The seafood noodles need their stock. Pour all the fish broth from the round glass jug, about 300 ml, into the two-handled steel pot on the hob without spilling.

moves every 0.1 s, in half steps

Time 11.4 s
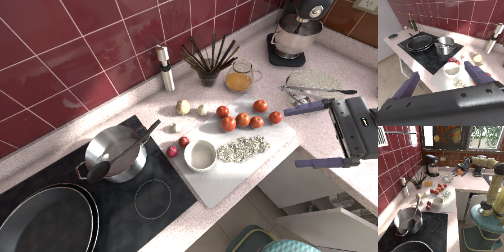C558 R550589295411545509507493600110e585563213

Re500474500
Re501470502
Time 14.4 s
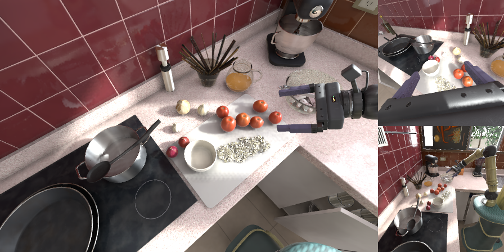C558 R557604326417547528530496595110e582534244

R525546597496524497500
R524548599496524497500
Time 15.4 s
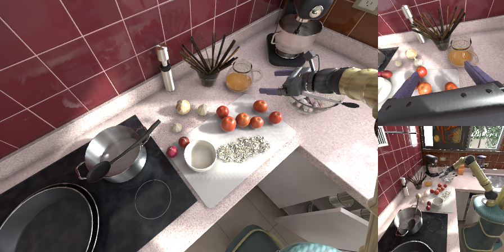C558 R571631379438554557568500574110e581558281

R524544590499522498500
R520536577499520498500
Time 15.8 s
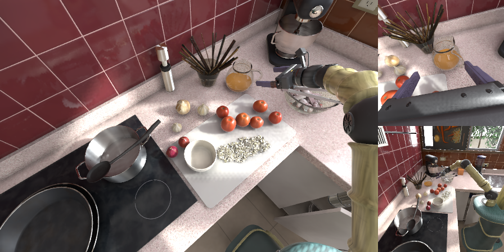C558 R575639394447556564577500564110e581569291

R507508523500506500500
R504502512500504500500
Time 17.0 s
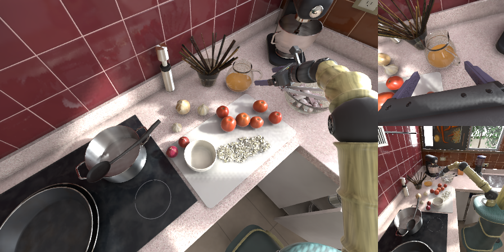C558 R576644399453566559578500563110e579576295

R508542521475502481500
R503554528474502479500
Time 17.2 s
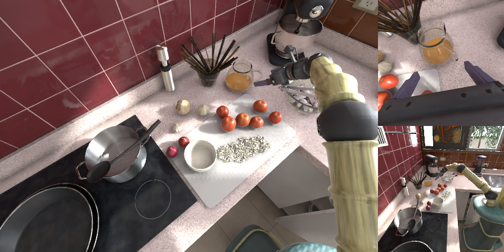C558 R577649402459575552578500562110e578582298

R493564535478502482500
R485566534486502489500
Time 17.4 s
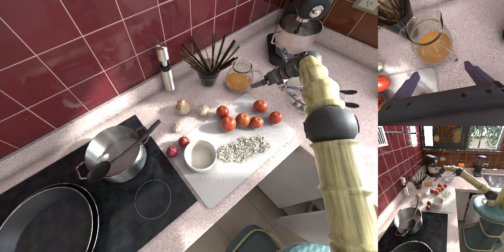C558 R576657406464581546579500562110e577592302

R482558531494500496493
R481540520
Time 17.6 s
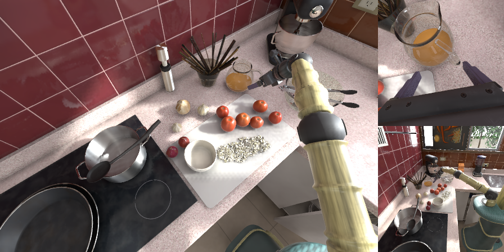C558 R574663408464582545578500562103e579602305

R486528512500500500478
R487516504499500498500
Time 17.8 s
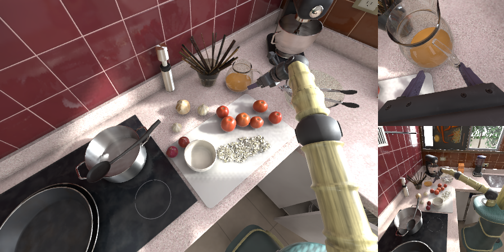C558 R573665409465582545579500561081e580606306

R482514495496500497476
R479516493496500497500
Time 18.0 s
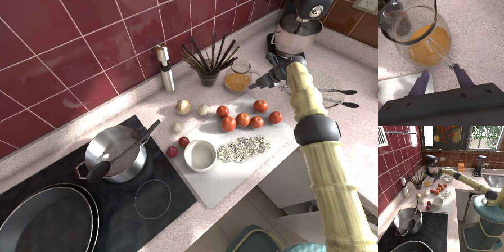C558 R573666409467583544579499561060e579607306

R473516491495498498476
R478516491494498496500
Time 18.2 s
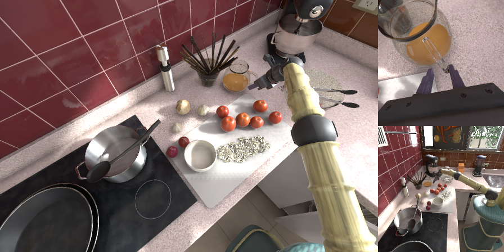C558 R571667408467584543579499561037e577607306

R479516493494498496481
R480516492
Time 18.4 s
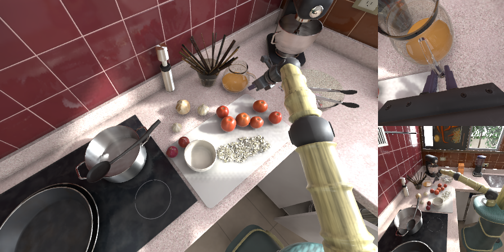C558 R569670407468586541579500562019e576608306

R481514494496498497500
R491506495
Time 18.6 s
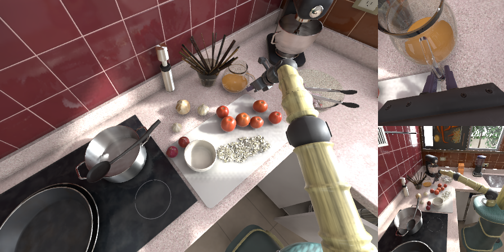C558 R567671407469587540578500562019e574608306

R496502497
hold
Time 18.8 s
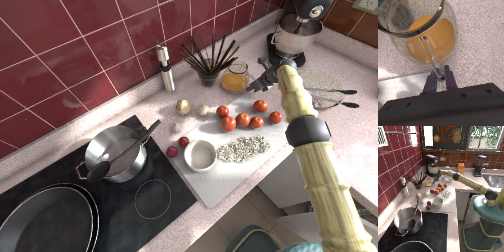C558 R567671406469587539578500562019e574608306

hold
hold
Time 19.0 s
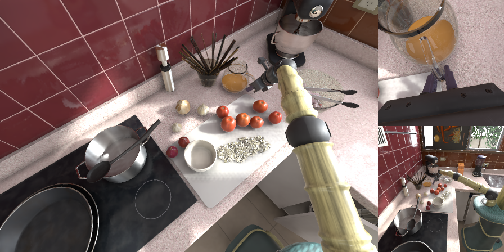C558 R567671406469587539578500562019e574608306

R496500504501498502500
R493500508504496503482
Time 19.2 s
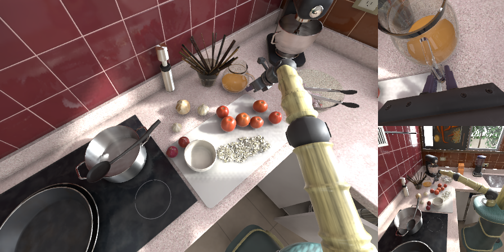C558 R566671407468586540578500563018e575609307

R495500507
hold
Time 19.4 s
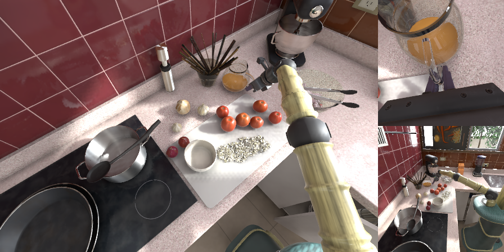C558 R566671407467586540577500564011e575610307

hold
hold
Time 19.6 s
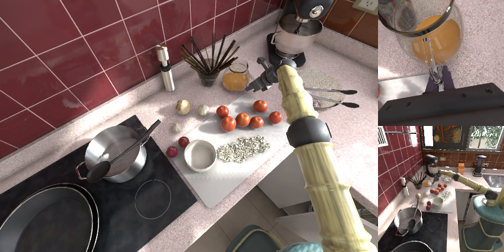C558 R566671407466585539577501564011e576610307

R504494500
R507486496
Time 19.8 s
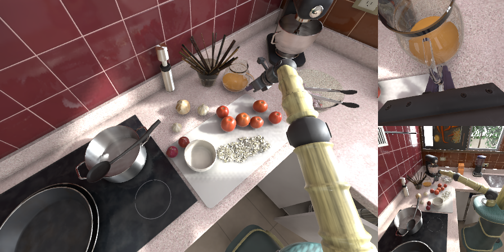C558 R566671407467586539577501564011e576610307

R514472488
R521458483e486450489
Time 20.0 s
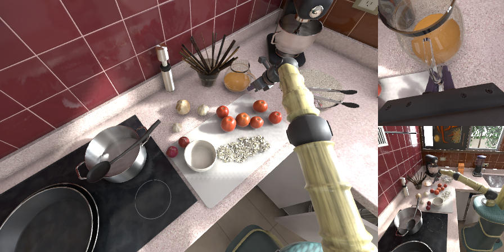C558 R568668405469587538577500563011e574606306

R530440479
R540428473
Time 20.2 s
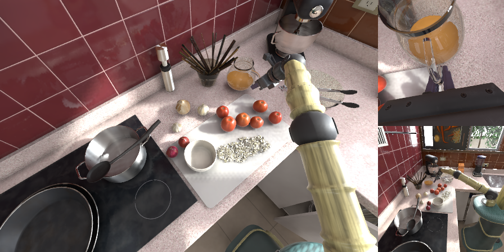C558 R570664404469587539577499563011e573600305

R548422472
R554422473
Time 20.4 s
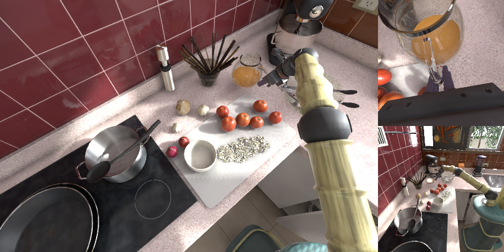C558 R577654400469587539577500564011e574593302

R554428478
R551434482
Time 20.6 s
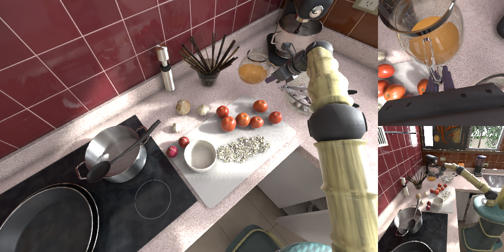C558 R583647397469587539577500564011e577588301

R541446484
R532456489
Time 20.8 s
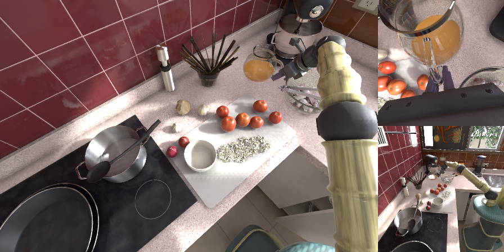C558 R587642396469587539577500563011e580585299

R521468492
R513478496
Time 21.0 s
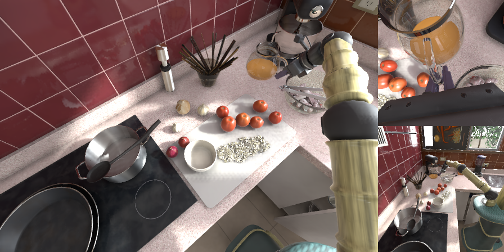C558 R589640395469587539577500563011e581583299

hold
R502492499504500504500
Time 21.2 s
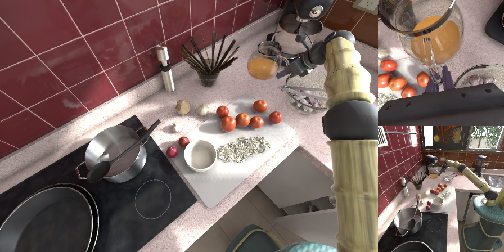C558 R590639395469587539577500563011e582583298

hold
R500492500506500504500
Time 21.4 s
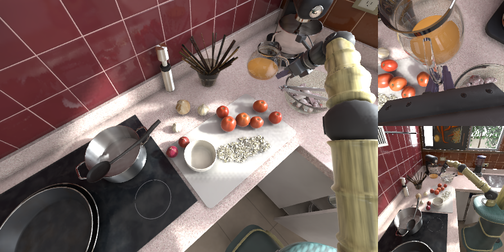C558 R590639395468586539577500563011e582582298

hold
hold
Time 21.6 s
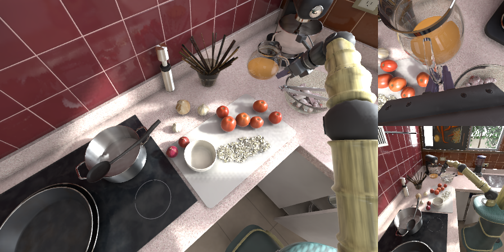C558 R590639395468586540577499563011e581582298

hold
R500494500504500504500
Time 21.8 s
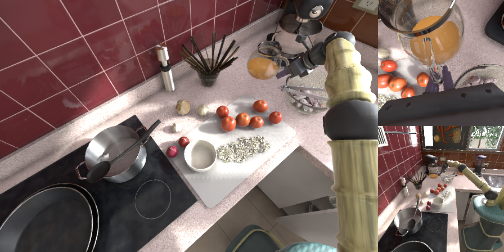C558 R590639395468586540577500563011e581582298

R497494495
R492492488
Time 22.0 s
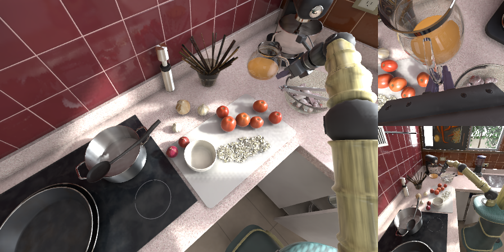C558 R590640395468586540577500563011e581581298

R482488478504498503500
R473488462504496503500e463460480
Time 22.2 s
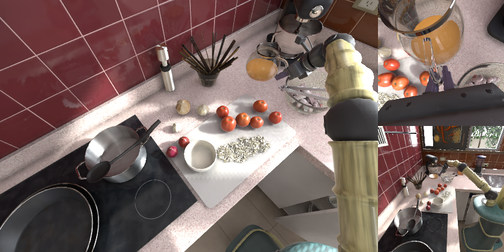C558 R587639392467586540577500564011e579579296

R458484447504496503500e449444465
R444484432504496503500e447430450
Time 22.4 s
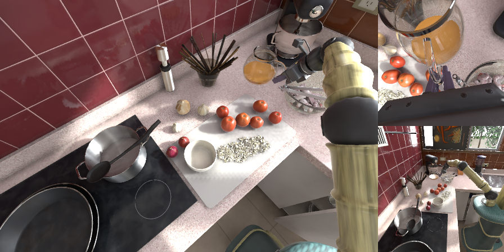C558 R584638387467586539576500565011e573573293

R435482423504494503500e451426442
R429482419502494504500e456432437
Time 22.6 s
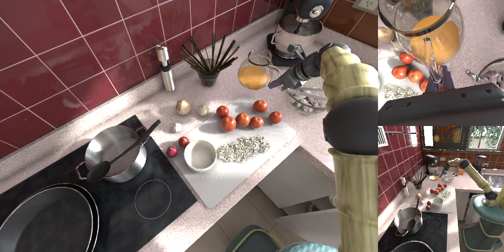C558 R575637377466586539574500567011e567565286

R424480422503494505500e459438435
R418480424503494505500e464444435
